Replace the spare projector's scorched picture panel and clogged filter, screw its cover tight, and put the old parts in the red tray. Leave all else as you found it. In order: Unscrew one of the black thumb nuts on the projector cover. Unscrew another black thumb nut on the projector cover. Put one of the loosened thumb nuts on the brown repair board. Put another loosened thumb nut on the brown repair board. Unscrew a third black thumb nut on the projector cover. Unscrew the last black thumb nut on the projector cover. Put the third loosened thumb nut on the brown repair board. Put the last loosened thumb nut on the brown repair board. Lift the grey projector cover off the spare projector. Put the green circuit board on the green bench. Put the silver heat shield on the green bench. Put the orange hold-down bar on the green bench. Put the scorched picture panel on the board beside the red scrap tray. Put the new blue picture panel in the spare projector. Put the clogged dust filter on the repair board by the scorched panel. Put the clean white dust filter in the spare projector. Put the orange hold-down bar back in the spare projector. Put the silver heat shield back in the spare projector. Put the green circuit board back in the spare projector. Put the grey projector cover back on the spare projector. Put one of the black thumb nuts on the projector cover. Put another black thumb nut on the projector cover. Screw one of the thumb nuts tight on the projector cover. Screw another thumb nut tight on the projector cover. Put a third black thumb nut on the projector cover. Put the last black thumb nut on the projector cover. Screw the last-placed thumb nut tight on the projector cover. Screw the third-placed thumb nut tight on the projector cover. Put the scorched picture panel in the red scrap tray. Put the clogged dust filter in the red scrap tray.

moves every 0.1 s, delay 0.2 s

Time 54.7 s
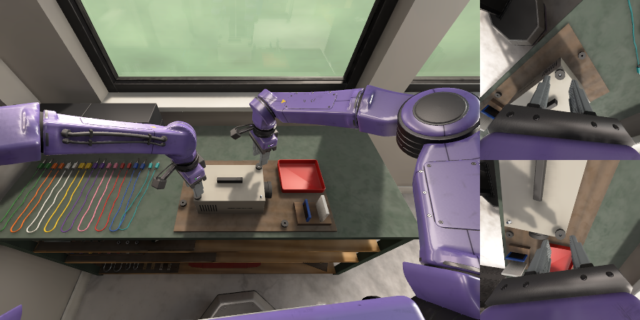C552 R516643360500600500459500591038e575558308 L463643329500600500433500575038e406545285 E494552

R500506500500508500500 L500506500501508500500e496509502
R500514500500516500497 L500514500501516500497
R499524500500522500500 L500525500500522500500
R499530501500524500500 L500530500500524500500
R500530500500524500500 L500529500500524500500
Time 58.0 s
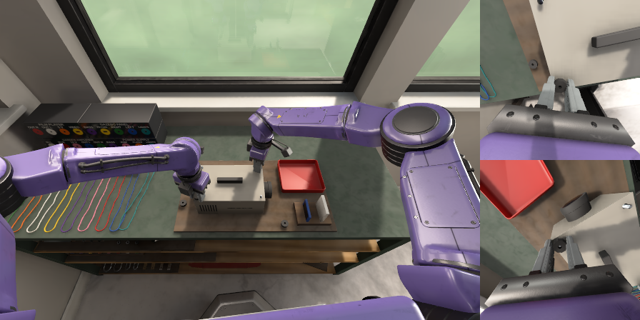C552 R516656360500600500462500407023e573566311 L463656329500600500593500462023e396572288 E494552

R500500499500497500500 L500500500500496500493
R500500499500478500493 L500500500500478500504e500499500
R500499499500456500504 L500500500500457500500
R500499500500439500500 L500500500500441500500
R500499500500433500500 L500500500500436500500e504487501
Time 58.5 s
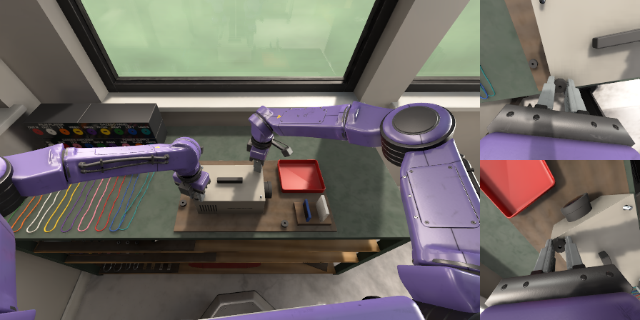C552 R516656360500600500475500403023e573566310 L463656329500600500597500475023e396571288 E494552

R500499500500432500500 L500500500500434500500
R500499500500432500500 L500500500500434500500
R500499500500432500500 L500500500500434500500e506485501
R500499500500432500500 L500500500500434500500
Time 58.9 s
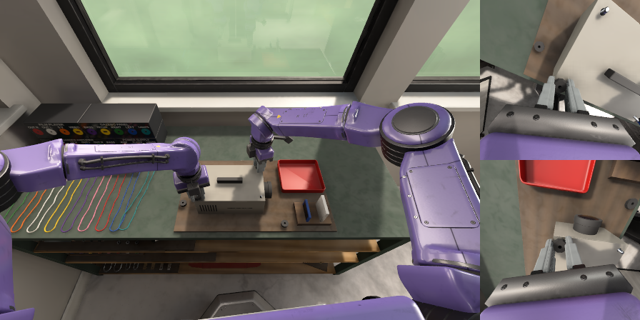C552 R516656360500600500550500413023e573566311 L463656329500600500588500548023e398566289 E494552

R500499500500432500500 L500500500500434500500e508485501
R500499500500432500500 L500500500500434500500
R500499500500432500500 L500500500500434500500e510483501
R500499500500432500500 L500500500500434500500
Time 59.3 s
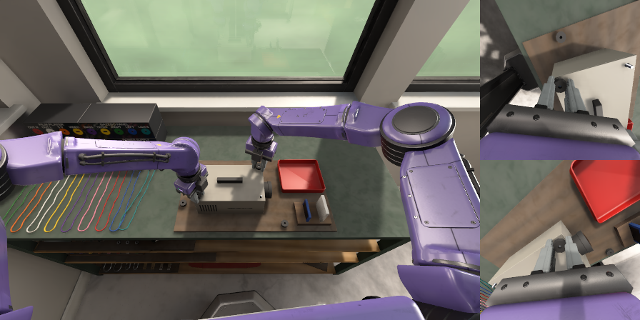C552 R516656360500600500597500477023e573565311 L463656329500600500528500596023e401560289 E494552

R500499500500432500500 L500500500500434501500e513482501
R500499500500432500500 L500500500500434500500
R500499500500432500500 L500500500500434500500e514482500
R500499500500432500500 L500500500500434500500
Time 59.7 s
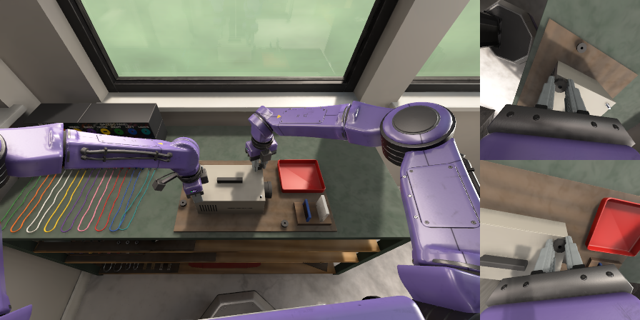C552 R516656360500600500584500554023e573565310 L463656329500600500452500588023e406554289 E494552

R500499500500432500500 L500500500500434500500e519481500
R500499500500432500500 L500500499500434500500
R500499500500432500500 L500500499500434500500e522481499
R500499500500432500500 L500500499500434500500
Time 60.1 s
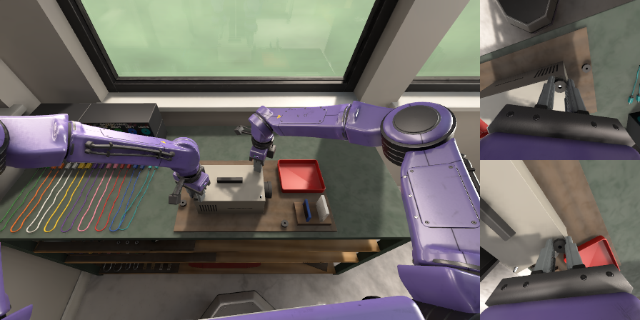C552 R516656360500600500519500598023e573565310 L463656329500600500404500528023e412547289 E494552

R500499500500432500500 L500500499500434500500e525482498
R500499499500432500500 L500500499500434500500
R500499499500432500500 L500500499500436500500
R500499499500432500500 L500500500500440500500e526486497
